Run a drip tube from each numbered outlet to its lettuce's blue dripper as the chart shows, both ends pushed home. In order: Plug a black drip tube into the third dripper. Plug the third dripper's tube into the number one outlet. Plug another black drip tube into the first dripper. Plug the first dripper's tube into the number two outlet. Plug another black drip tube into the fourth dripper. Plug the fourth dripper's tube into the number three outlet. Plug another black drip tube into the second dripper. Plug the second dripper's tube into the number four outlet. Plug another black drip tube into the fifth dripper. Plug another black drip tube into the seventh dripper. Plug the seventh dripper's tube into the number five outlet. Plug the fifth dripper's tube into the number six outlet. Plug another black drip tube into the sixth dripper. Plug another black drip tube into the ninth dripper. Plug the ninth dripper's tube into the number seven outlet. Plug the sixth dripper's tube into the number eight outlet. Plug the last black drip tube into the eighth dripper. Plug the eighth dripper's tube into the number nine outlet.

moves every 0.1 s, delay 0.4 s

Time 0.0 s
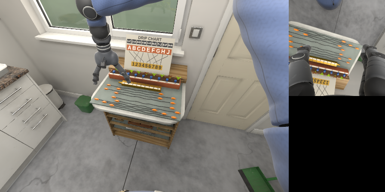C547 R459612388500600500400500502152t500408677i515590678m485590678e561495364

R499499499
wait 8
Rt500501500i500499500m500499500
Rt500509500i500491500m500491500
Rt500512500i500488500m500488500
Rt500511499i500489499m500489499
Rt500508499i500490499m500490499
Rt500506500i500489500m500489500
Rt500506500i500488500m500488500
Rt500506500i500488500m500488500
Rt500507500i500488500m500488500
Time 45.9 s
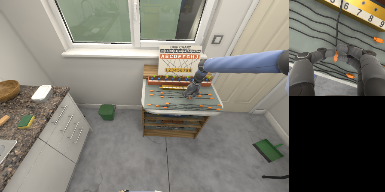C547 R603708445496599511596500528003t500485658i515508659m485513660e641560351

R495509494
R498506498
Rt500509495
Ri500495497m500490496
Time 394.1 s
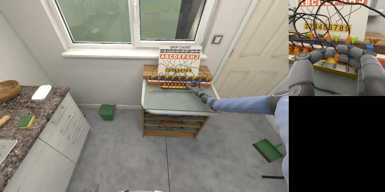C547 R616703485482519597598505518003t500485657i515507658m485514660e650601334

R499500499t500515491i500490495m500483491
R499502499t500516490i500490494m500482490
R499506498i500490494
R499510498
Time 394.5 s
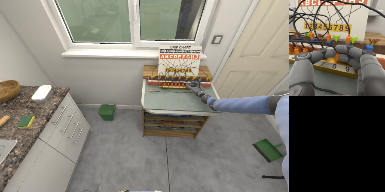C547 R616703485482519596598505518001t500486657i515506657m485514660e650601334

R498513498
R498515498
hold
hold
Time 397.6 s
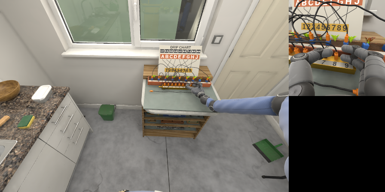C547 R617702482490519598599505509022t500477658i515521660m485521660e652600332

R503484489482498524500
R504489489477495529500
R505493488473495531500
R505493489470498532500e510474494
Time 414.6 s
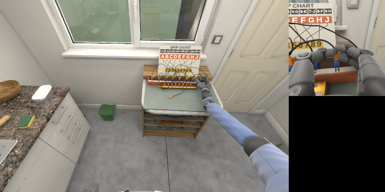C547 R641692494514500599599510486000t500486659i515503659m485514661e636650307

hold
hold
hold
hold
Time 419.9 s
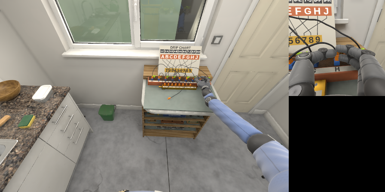C547 R641694498514514598599507485000t500488657i515505657m485514660e640646310

R499497498
hold
hold
R498497498500500500500
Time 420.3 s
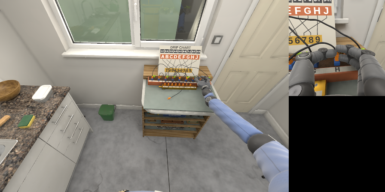C547 R641694497514515598599507485000t500488657i515505658m485514660e640646309

hold
hold
hold
R499497499500500500500
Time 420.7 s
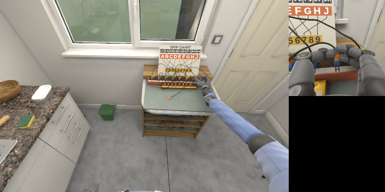C547 R640694496514515598599507485000t500488657i515505658m485514660e640646307

hold
hold
hold
hold
Rt500512492i500493495m500486492
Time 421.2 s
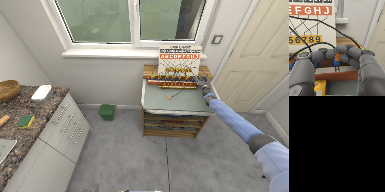C547 R640694496514515598599506485000t500488657i515505658m485514661e640646307

Rt500501498i500504500m500496497
Rt500492501i500514502m500505499
Rt500489502i500516503m500507500
Rt500489502i500513502m500507500
Rt500495501i500505501m500504500
Rt500499500m500501500
Rt500501500
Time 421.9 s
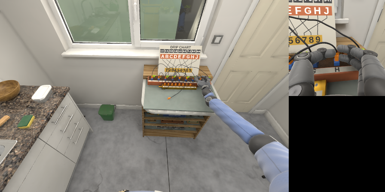C547 R640693496514515598599506485009t500484657i515513659m485517660e640646307

R499498496
R498497493501500500500
R498495486
R496494478
R495493468e518502474
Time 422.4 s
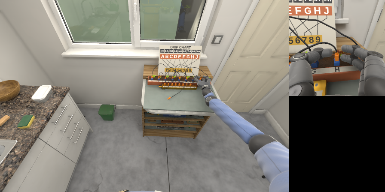C547 R640693496514515598599507485022t500477659i515521660m485522660e640646307

R493493459e523500468
R490493455498498501500e527496464
R487493456495496501500e529490465
R481492463489491502500e535476473
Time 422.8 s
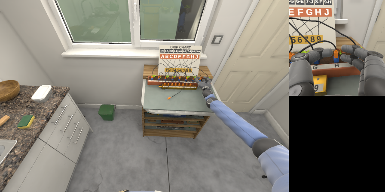C547 R640692490514515598599507485022t500477659i515521660m485521660e644647301

R475492472482485503500
R472492482478480501500
R472494489476478499500
R473494492477476496500
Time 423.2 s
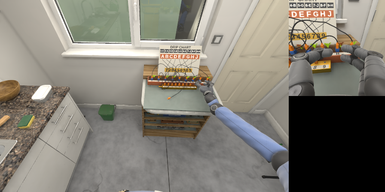C547 R636690473512519598599507487022t500477659i515521660m485521660e656645286

R474494493480474490500
R475494494484472485500
R476494495488468480500
R478495495491466476500
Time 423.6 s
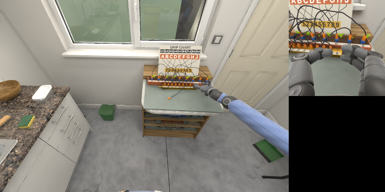C547 R624689464489546588599508509022t500477659i515521660m485521660e669629285

R479495496493465473500
R479496496494464473500
R479496497494463474500
R479496497493463474500
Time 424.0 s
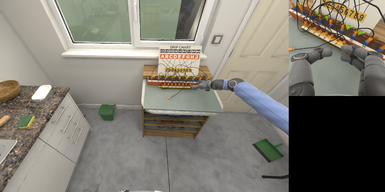C547 R613688460470568567588493547022t500477659i515521660m485521660e670617298

R479495497492463475500
R479496497491462476500
R479497497490462477500e455469557
R479497497489461479500
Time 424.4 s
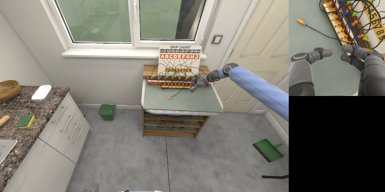C547 R605689458470584545545471584022t500477659i515521660m485521660e664606316

R480496497489460482500
R480496497490460485500
R481497496493459489500e459469536
R481497496496457492500e470457529
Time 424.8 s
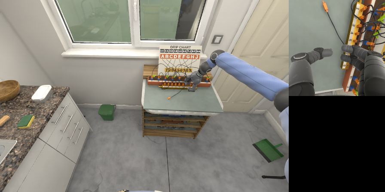C547 R597689456483596522484476596022t500477659i515521660m485521660e650594336

R484496495498456495500e479461520
R484497494499456498500e484477514
R484499495500457500500e490489507
R483499496500456500500e488492508
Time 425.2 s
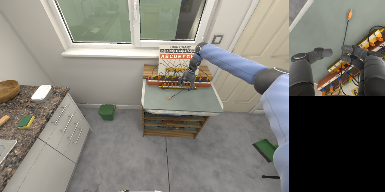C547 R590689454497600503429495570022t500477659i515521660m485521660e634583352

R484500495500456499500
R483499495501456499500
R483499494500456500500
R483499494500456500500
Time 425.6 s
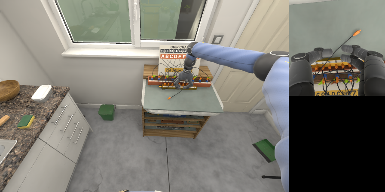C547 R584688452500600501401499512022t500477659i515521660m485521660e629570358

R484500495500456500500e488489506
R484500495501456500500
R484499495501456500500
R484500495500456499500
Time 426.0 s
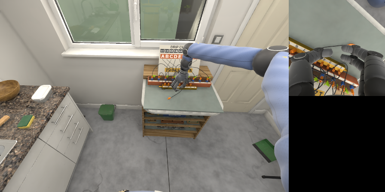C547 R577689450500600500414500448022t500477659i515521660m485521660e626566360

R484501495500456499500
R483500495501457500500
R485500495501461500500e487488507
R487500495500466500500e486491507
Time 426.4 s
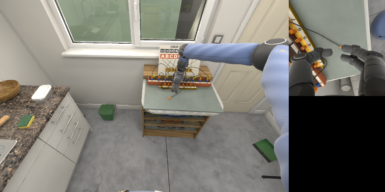C547 R571690449499600501464500407022t500477659i515521660m485521660e623560362

R490499496500475500500e490495506
R495501497500484500500
R497498499500492500500
hold
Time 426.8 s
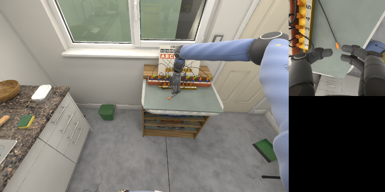C547 R564691447500600501526501404022t500477659i515521660m485521660e618555364

hold
hold
R499508499
R501520500
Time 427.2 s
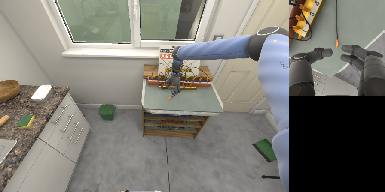C547 R562691446500600500552500414022t500477659i515521660m485521660e615552366

R502533501
R502540502501499500500
R502540501
R502532500
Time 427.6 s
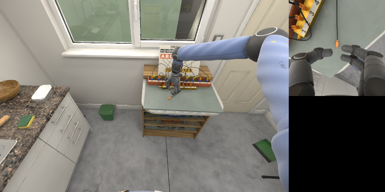C547 R562694447500600500552500414022t500477659i515521660m485521660e615553366

R500521499
R499511499
hold
hold
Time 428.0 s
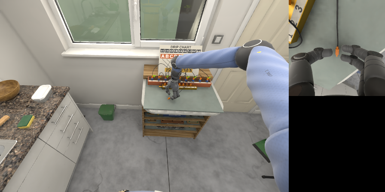C547 R563711447500600500552500415022t500477659i515521660m485521660e611564367

R499498499
hold
hold
hold
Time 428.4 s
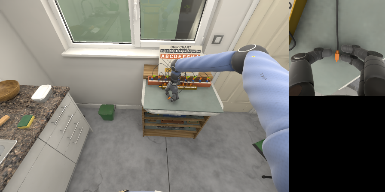C547 R563715448500600501552501415022t500477659i515521660m485521660e610569367

R500498499
hold
hold
R499499498
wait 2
R499500499t500505500i500495500m500495500
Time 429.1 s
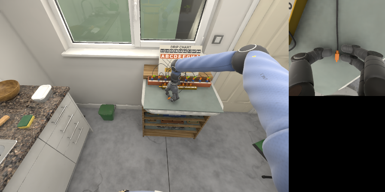C547 R563715448500600501552501415022t500477659i515521660m485521660e610569367

R499502499
Ri500495500m500495500
Rt500503500i500495500m500495500
Rt500503500i500495500m500495500
Rt500504500i500495500m500495500
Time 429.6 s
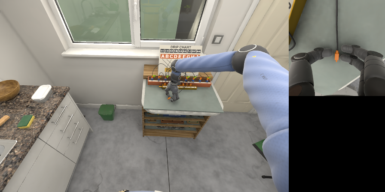C547 R563716447500600501552501415020t500478659i515520660m485520660e610569367

Rt500499500i500495500m500500501
Ri500495500m500501500
R499498499i500495500
R499495499i500495500
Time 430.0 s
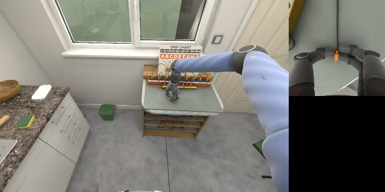C547 R563716448500600501552501415009t500483659i515515660m485515660e610569367

R499489499i500495500
R499484498i500495500
R499483498t500503499i500499499m500498499
R499486498t500506498i500498498m500496499
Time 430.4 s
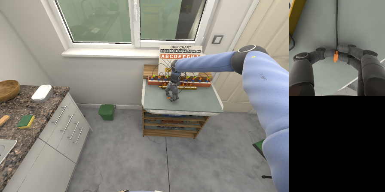C547 R563716448500600501552501415008t500482659i515510660m485514660e610569367

R499491499t500506497m500495498
Ri500497498
Rt500505498
hold
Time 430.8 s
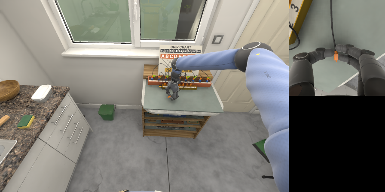C547 R563711447500600501552501415006t500482659i515505661m485515660e612566366

R499497499500500499500t500505498i500496498m500495498
R499491499502499497500
R498483498505497494500m500494498
R498471497510494490500t500506497
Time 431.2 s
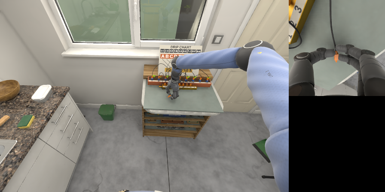C547 R563709447500600501552501415003t500484658i515506660m485515660e612565367

R499460497514492485500i500496498m500494497e507474499
R500449498518490481500t500507497i500495498m500493497e501470500
R502445500519489478500t500508496i500494497m500492496
R509447504519487479500t500509496m500491496e500473498
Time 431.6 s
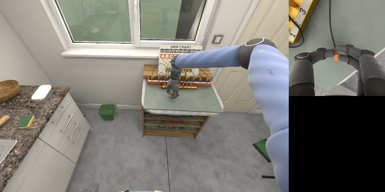C547 R563706447504600504554501416003t500485658i515505660m485515660e612562366

R518453509518485482500t500510495i500493496e515484492
R531460515517483485500m500490495
R539466521517482488500
R545474524515482491500
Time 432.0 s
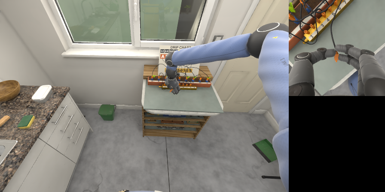C547 R565687448526592531567506426002t500485658i515505660m485514661e613547366

R548482524512482493500e548488470
R550490524509482495500e546490469
R552497525507482497500e542495470
R552503525506483499500e540506471
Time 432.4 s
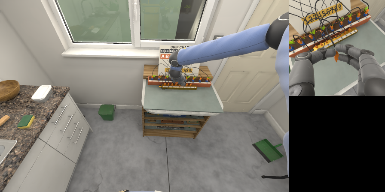C547 R577668456533573560584506446001t500486658i515504660m485515661e625538360

R551507525505483500500e546528467
R549514525506483500500e547550466
R546522524507482500500e539561469
R535527518510484500500
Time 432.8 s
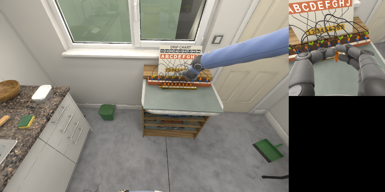C547 R597664467521562575595504470001t500486658i515504660m485515661e643533348

R523530512512488501500e509554491
R514531509514490501500
R510536506517493501500e488557506
R506537504519495501500e476559515
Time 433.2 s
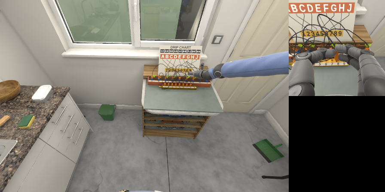C547 R617670479502557582600505494001t500486658i515504660m485515661e660548335

R503534503518497502500e474564512
R500528503515499502500e477566505
R500520502510500501500e483554500
R500510502506500501500e486534501
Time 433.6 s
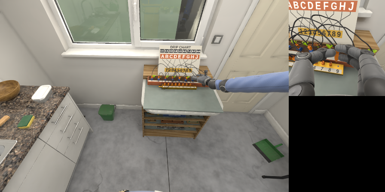C547 R624684484490541591599506509001t500486658i515504660m485515661e660568334

R499503501
R498500500
hold
hold
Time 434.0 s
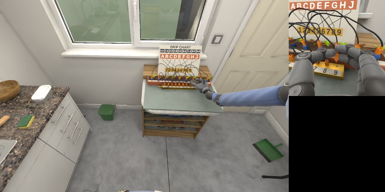C547 R625696486486522597599506513001t500486658i515504660m485515661e653589336

R500502498500502499500
R500506496501503499500t500514492i500490494m500486493
R500508495501503500500t500516490i500488492m500485492
R500509496500503500500m500484492
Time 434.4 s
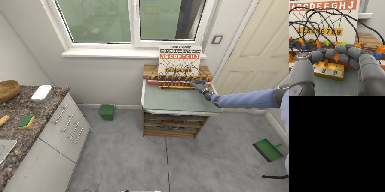C547 R625697487486520597599506513001t500486658i515504660m485515661e651592337

R499507499i500488492
R498505501
R498503501
hold
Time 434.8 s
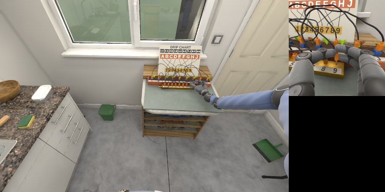C547 R625700486489519598599506510000t500486658i515504659m485514661e650595336

R499503500500501499500
hold
hold
R499501499500500499500t500515491i500489493m500485492
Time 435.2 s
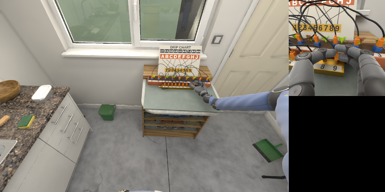C547 R625702487491519598599506508000t500487658i515504659m485514661e649597337

R499500498t500512493i500491495m500488494
R499500496t500510495i500493496m500489495
R499501494t500508496i500494497m500490496
R499501493m500491496
R499501493t500507496i500495497
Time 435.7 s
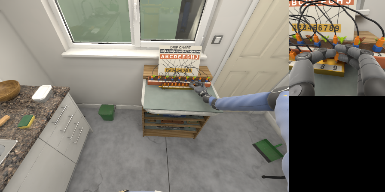C547 R626702487491519598600506508000t500487658i515504659m485514661e649597337

Rm500491495
Rt500507496
Ri500496498m500492495
Rt500507496
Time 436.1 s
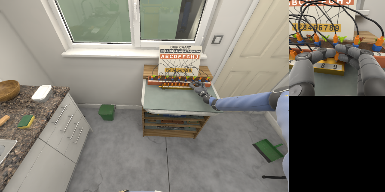C547 R626702485491519598600506508001t500486659i515504660m485515662e650597336

Rm500492496
Rt500509495i500494497m500490495
R499503497t500513492i500491495m500487493
R499504498t500514491i500490494m500486492
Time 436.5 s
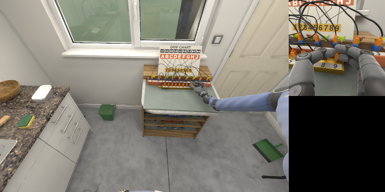C547 R626702485492519598600506508001t500485659i515504660m485515662e650597336

R499505497
R499505497
R499505497t500514491
hold
hold
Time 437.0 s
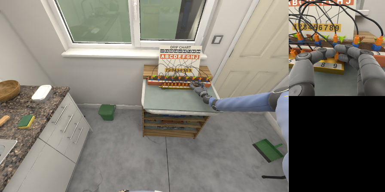C547 R626703485492519598600505508001t500486659i515503659m485514662e649597336

R499502497t500513492i500492495m500487493
R499500497t500507495i500500498m500493495
Rt500498498i500511500m500501497
R499500498t500494500i500515501m500505499
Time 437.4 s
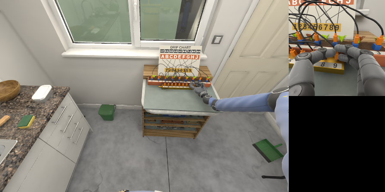C547 R626703485492519598600506508000t500486659i515503659m485514662e649598337

R498499499t500494500i500515502m500505499
R498497500t500495500i500509501
Rt500498500i500503500m500501500
R499497499
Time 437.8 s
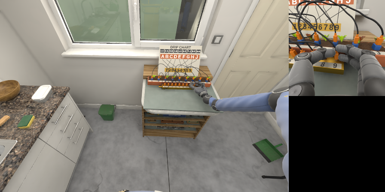C547 R626703485492519598600505507006t500484658i515508659m485516660e649597336

Rt500501500
hold
hold
hold
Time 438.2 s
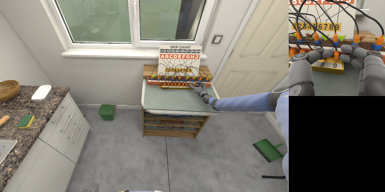C547 R625703485491519598600505508018t500479658i515520660m485519660e649597336

R498497500t500505501i500495500m500495500
R498496500
R498496500t500504500i500495500m500495500
R499497500t500499500i500495500m500500499
Ri500495500
Ri500495500
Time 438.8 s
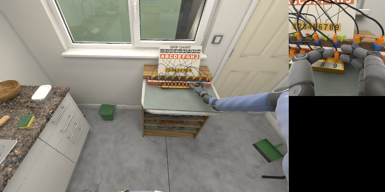C547 R625703485491519598600505508015t500481658i515519660m485518660e649597336

Ri500495500
Ri500495500
Ri500495500
Rt500501500i500498500
